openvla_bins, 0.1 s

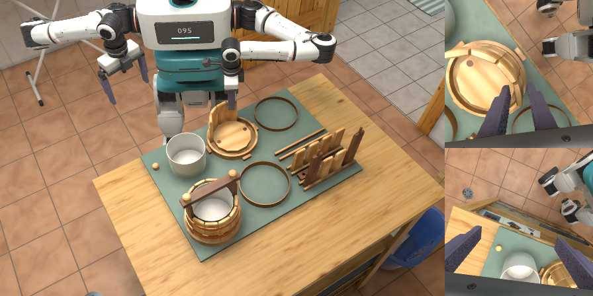R -316 -200 1388, 3 58 81, 71 -58 39, 128. L 34 -169 1534, 2 58 81, -1 -81 58, 30. Base. Camera 1282, -2 -58 -81

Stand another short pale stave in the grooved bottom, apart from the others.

128 128 128 128 128 128 255 130 125 120 128 127 127 59 128 128 128
